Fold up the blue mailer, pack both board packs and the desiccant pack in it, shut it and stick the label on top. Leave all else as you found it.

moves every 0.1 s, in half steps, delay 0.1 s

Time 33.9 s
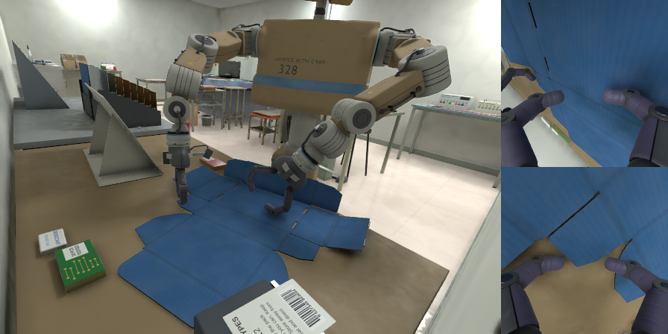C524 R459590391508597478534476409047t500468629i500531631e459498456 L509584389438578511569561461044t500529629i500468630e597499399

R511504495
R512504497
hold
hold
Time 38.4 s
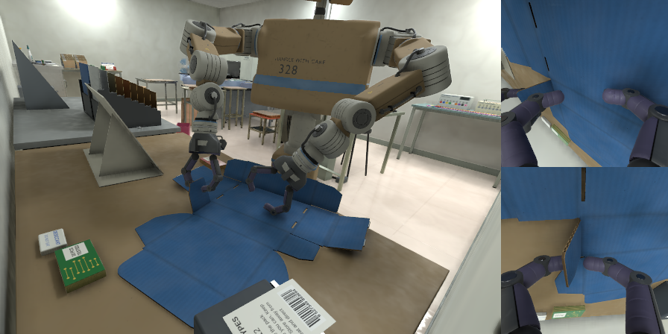C524 R473580387501595469584482449013t500476630i500506630e457489456 L509584389438578511569561461044t500529629i500468630e597499399

R502498501t500509496i500490493
R502498501t500509497i500491495
Ri500492497
Rt500508497i500491496 Lt500508503
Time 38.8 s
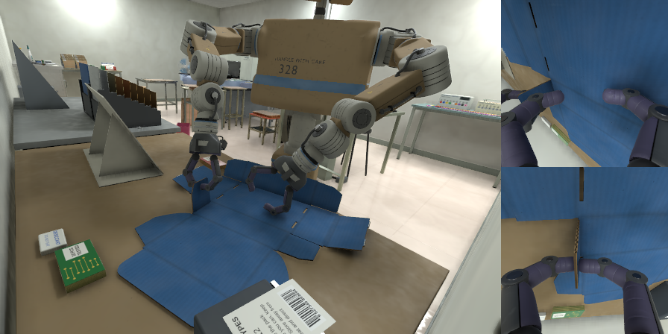C524 R474580387501595469584482449000t500484628i500500626e458489456 L509584389438578511569561461044t500529629i500468630e597499399

Rt500509497i500489495
Rt500509496
Ri500488494
hold
R502498506
R503496512
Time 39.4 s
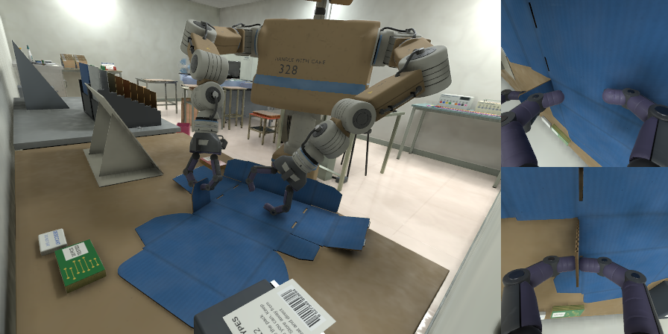C524 R474579387501595469584482449000t500485629i500500628e458489456 L509584389438578511569561461044t500529629i500468630e597499399

R513492517502500499500
R521490524504500499500
R528492530504502501500
R534494535504504499500
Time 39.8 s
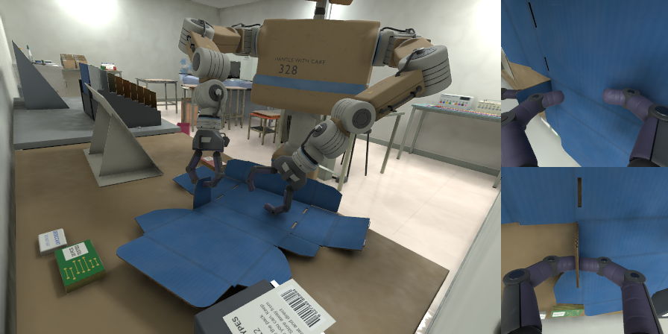C524 R476578390501595470584483449000t500485630i500500629e456488456 L509584389438578511569561461044t500529629i500468630e597499399

R534500537505510497500
R534506535505516495500i500488491
R536514534505522495500
R535520530504526493500
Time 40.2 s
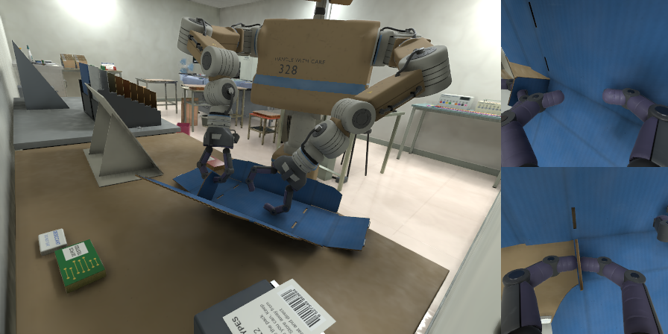C524 R481577396500596472580483443000t500484630i500500629e455487457 L509584389438578511569561461044t500529629i500468630e597499399

R533526524504528491500
R530528519504530491500
R526528514504530491500
R521524509502526493500
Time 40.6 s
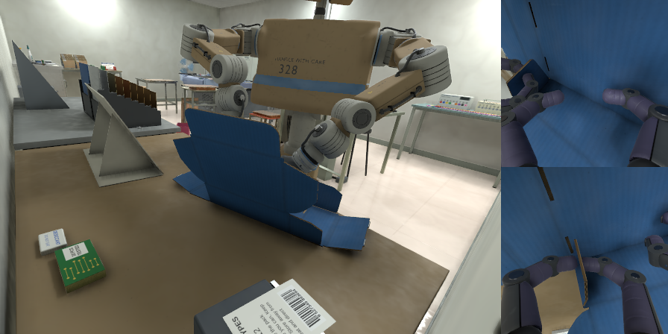C524 R487582401499597475567482428000t500484630i500500629e457492456 L509584389438578511569561461044t500529629i500468630e597499399

R514522507501516496500
R507522504501508496500
R503522503e506510498
R501522502
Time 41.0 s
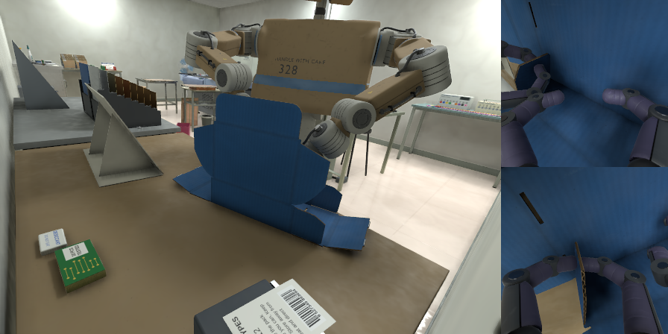C524 R490586401499597476557481420000t500484630i500500628e460496456 L509584389438578511569561461044t500529629i500468630e597499399

R501526502
R501530502i500488494
R501530502
R501526502
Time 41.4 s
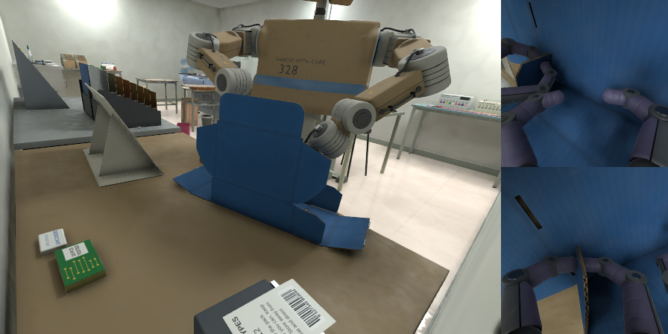C524 R490589401500597477557481420000t500485627i500501628e461497456 L509584389438577511569561461044t500529629i500468630e597499399

R501520502
hold
Lt500507503
hold
Rt500510497i500485491
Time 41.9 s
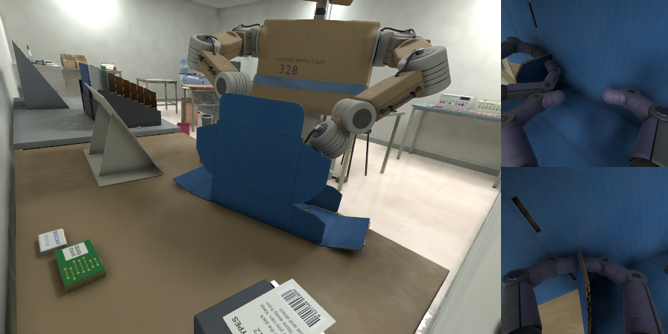C524 R490591402500597477557481420000t500486627i500501628e461498456 L509584389438577511569561461044t500529629i500468630e597499399

Rt500512496i500482488
R500518500i500482487
R500518500498502499500
hold
R500518500491502498500
R500516500485500498500
R500516500480502495500
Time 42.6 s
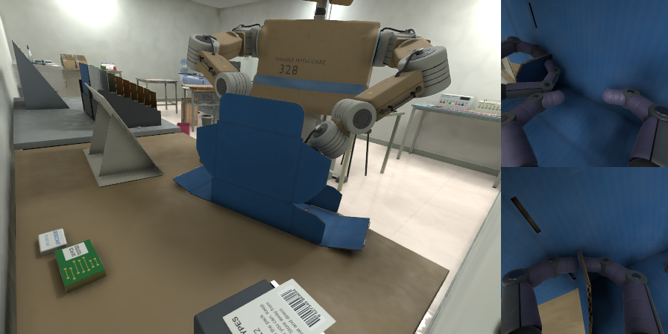C524 R490591402499597474556479420000t500486627i500501629e461498456 L509584389437577511569561461044t500529629i500468630e597499399

R500514500476502494500 L500520506
R502514499471502493500 L499504504
R501514498471502493500 L504486499504504507500e513494495
R501514498473502492500 L531478492496518507500e529478486
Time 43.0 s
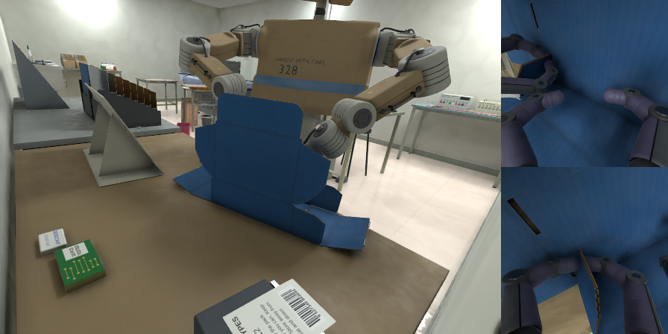C524 R490590402500593462556469423000t500486627i500502630e454499460 L509583390437577511569561461045t500530630i500468630e597499399

R502514501478502493500 L559476482485534506500
Ri500479483 L582478474474548503500t500498499
L589480469469556502500
L586488463467560500500t500497498e533474491
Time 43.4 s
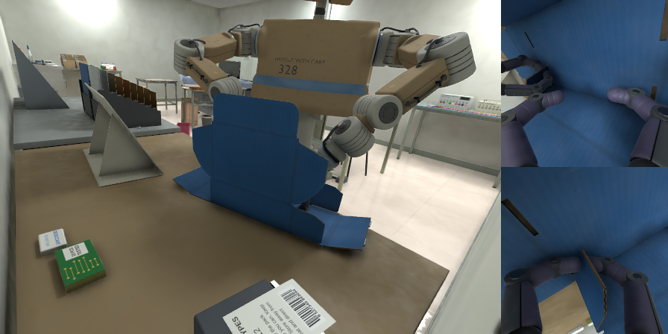C524 R490589401501587452554459427000t500488627i500504631e449501463 L522579385440578517553555436050t500535631i500468630e604492396

L578494459468560502500t500498499e528494495
L571496455468560504500e518498499
L568498453467562507500e508500498
L562502453469562506500e492504502
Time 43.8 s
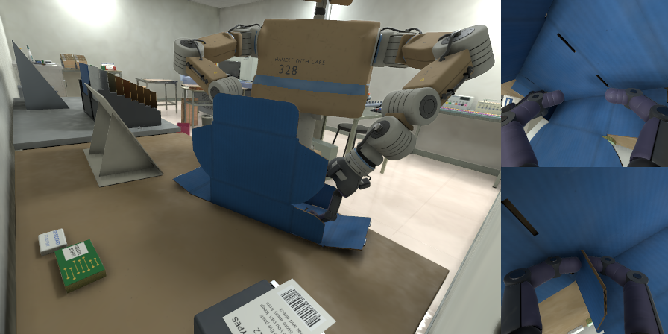C524 R490589401501587452554459427000t500488627i500504631e449501463 L539578377447582523517537409047t500532630i500468630e611489395

L558506452470560506500e481510505
L550506454470554506500e476514502
L539506461474546505500e473518507
L524504479486528502500
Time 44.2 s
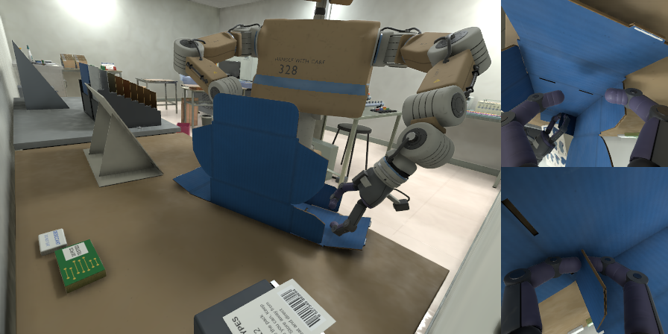C524 R490589401502587452554459427000t500488627i500504631e449501463 L549579368453584526481519404047t500532630i500468630e610490395

hold
L501498502
hold
L498500499496500501500
R503518503 L484512477483504506500
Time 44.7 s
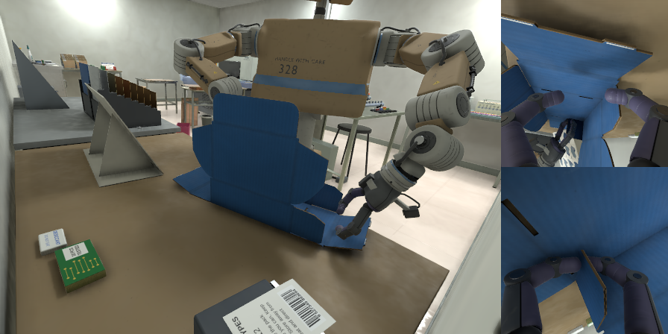C524 R490589401501587452554459427000t500488627i500504631e449501463 L553580365456586526469513406047t500532630i500468630e607491396

R503520503 L468524457470508510500
L459520461475506507500
L457506478
L458500505
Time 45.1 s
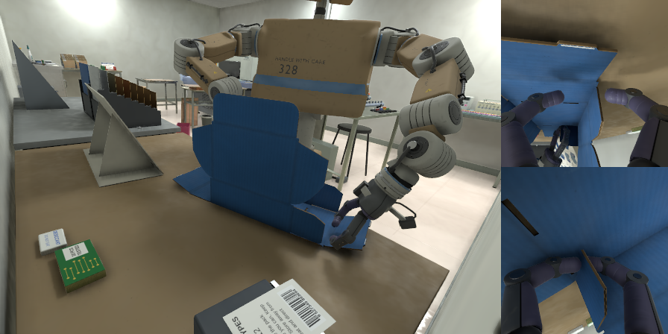C524 R490589401501587452554459427000t500488627i500504631e449501463 L547584358453587516465498406047t500532630i500468630e602496397

L465498526
L482496534
L501496537502500499500
L515496542506504498500
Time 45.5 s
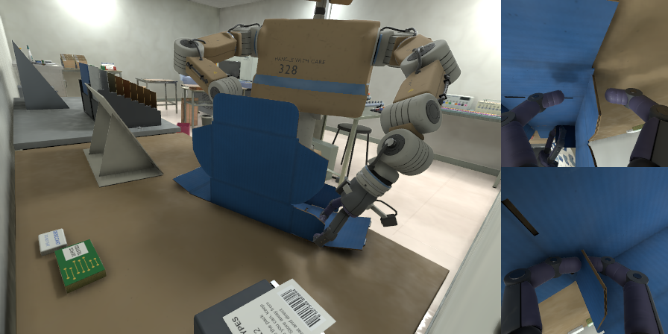C524 R490589401501588452554459427000t500488627i500504631e449501463 L540584360453587514465496406047t500532630i500468630e599496398

L520496546510506497500
L518496555511506495500e526492495
L510496563509506496500
L495496569507506496500
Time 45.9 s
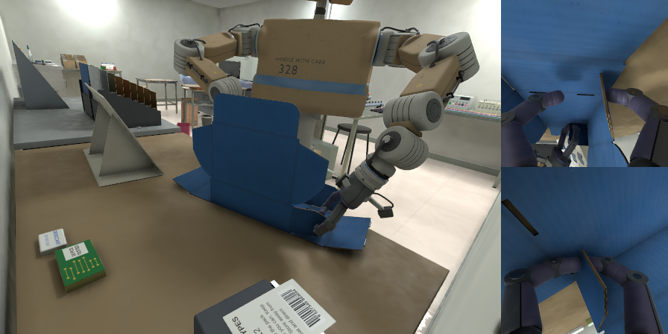C524 R490589401501588452554459427000t500488627i500504631e449501463 L543584370455587520462502407048t500533630i500468630e606492396

L478496568507504496500t500499500
L463496557
L460498546
L466498529
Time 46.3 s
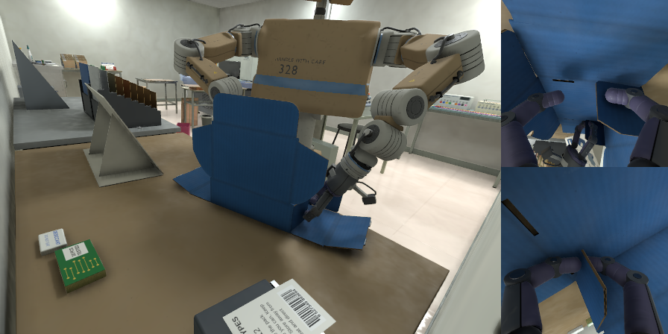C524 R490589401501588452554459427000t500488627i500504631e449501463 L539583383457587525460507409048t500533630i500468630e608491396

L479498514498502501500
L510498491492514502500
L541500475486524502500
L565496464487518499500
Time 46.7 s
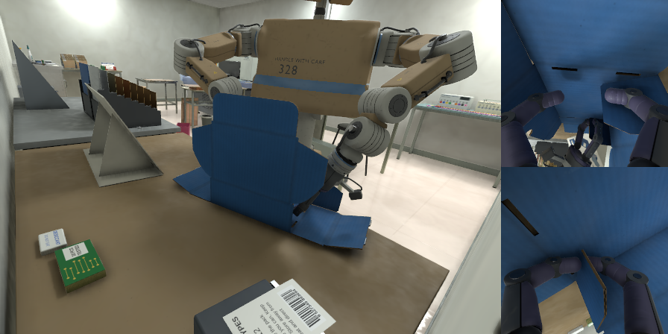C524 R490589401501587452554459427000t500488627i500504631e449501463 L536584386458587525456505410047t500532630i500468630e605491396

L577492463493508498500
L583492470497502495500
L584492489496500493500
L583494534496500493500e582488499
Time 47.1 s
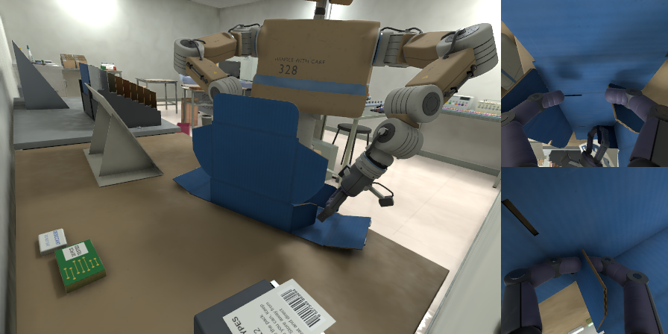C524 R490589401501588452554459427000t500488627i500504631e449501463 L552583379462589523449500414047t500532630i500468630e614487395

L575498573497500495500e592490505
L534506574499500498500
L486510549503500503500
L449514493506500507500
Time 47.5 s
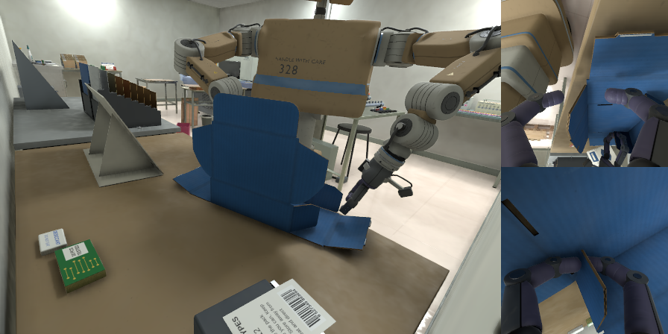C524 R490589401501587452554459427000t500488627i500504631e449501463 L565583389464591520449499414047t500532630i500468630e630485395

L432512445506500509500
L435510440
L441510455501500504500
L438510475
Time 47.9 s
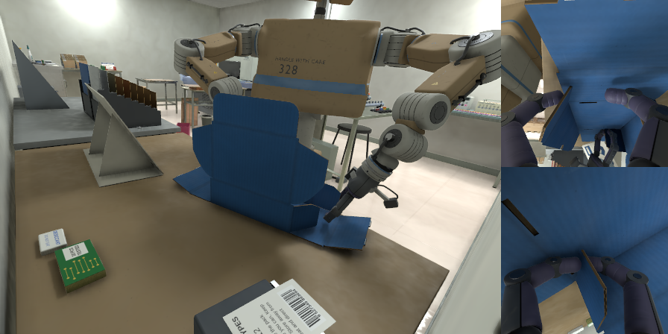C524 R490589401501588452554459427000t500488627i500504631e449501463 L553586382460589524449501414048t500532630i500468630e618490395

L432510493
L425506515
L424502534t500503501i500501501
L424500542t500505502
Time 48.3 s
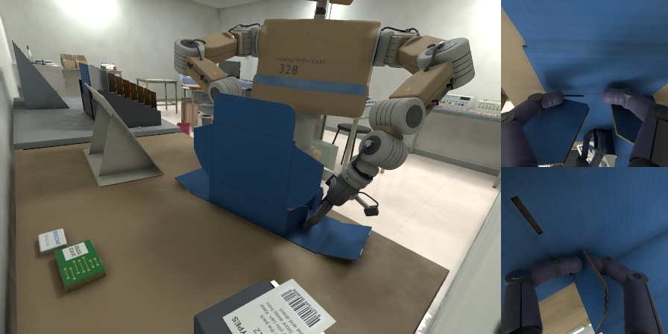C524 R490589400501587452553459426000t500489626i500505632e449501463 L541589380460588525449500414043t500528629i500469630e604495397

L427502544t500506502
L447500536i500499501
L468498527
R503516505495500497500 L490498525500500500500
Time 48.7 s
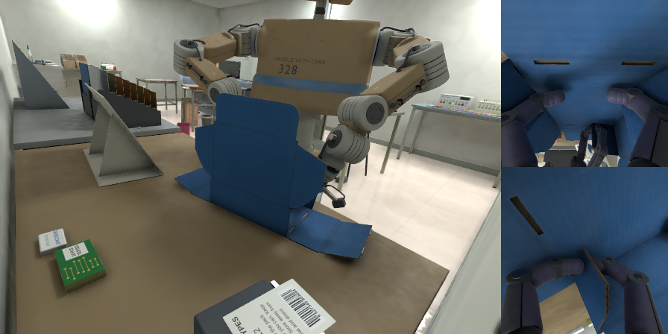C524 R490589400502587451554458427000t500491624i500505633e449501463 L527589386459588524449500414047t500533631i500469631e594497400

L506498523
L520494505i500498500
L531490484t500500499
L552482460t500499499i500499499
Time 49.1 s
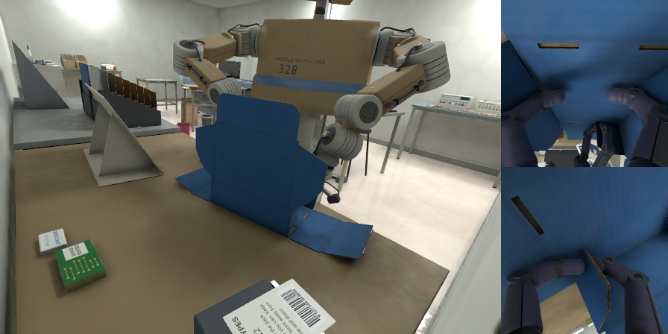C524 R490589400502587450554457427000t500492623i500506633e448501464 L526589390460588524449500414049t500534631i500469631e596496399

L572472442498502499500
L570458451485512500500t500499500
L555446473471524499500t500499500
L532440496459536500500e540426487
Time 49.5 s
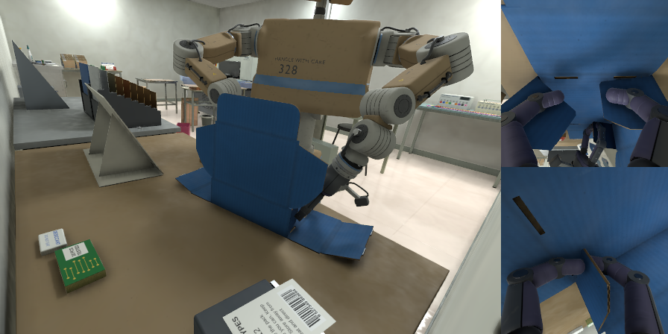C524 R490589400502587450554457427000t500492623i500506633e448501464 L539583380460589522446497416049t500533630i500468630e605491396

L511444512451544500500
L502460522449546501500
L501472527448550499500
L500484531451550496500e499478502
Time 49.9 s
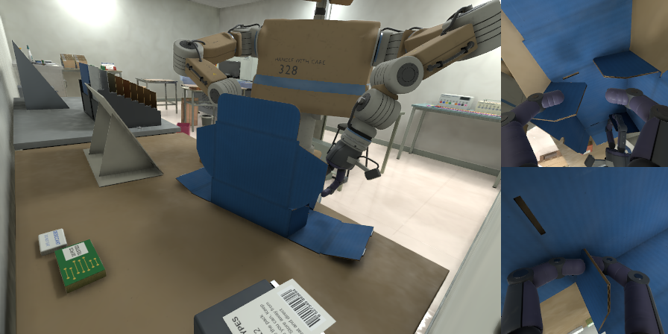C524 R490589400502587450553457427000t500493623i500506633e448502464 L543573381464593501425472441048t500533630i500468630e613476395

L500494531450550492500e492502500
L500508525450548490500e484514500
R499516504 L501520518449548488500e469516502
L500530515450546484500e463534501
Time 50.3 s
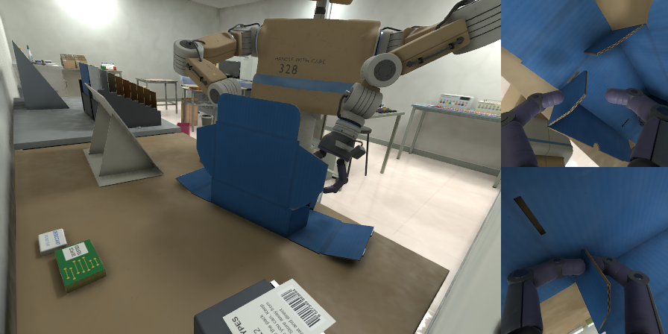C524 R490589400502587450553457428000t500493623i500506633e448502464 L543572386465592480409462485048t500533630i500468630e612475395

Rt500504501i500475480 L495534512450546482500e460546504
L492544508449548480500e456556507
L489544505453544479500e459562511
L491530504470528487500
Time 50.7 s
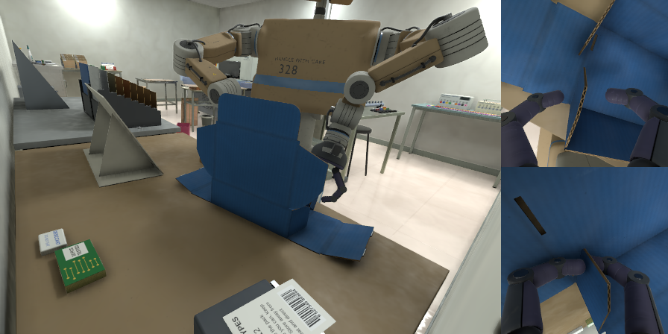C524 R490589400502587450553457428000t500493622i500506633e448502464 L543579387467585460407477529048t500533630i500468630e603483396

hold
hold
hold
hold
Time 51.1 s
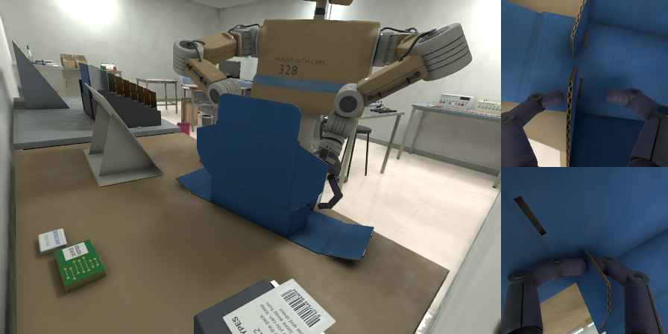C524 R490589400503587450553457428000t500493622i500506633e448502464 L541583387467582453410488542048t500533630i500468630e600488397

hold
hold
hold
hold
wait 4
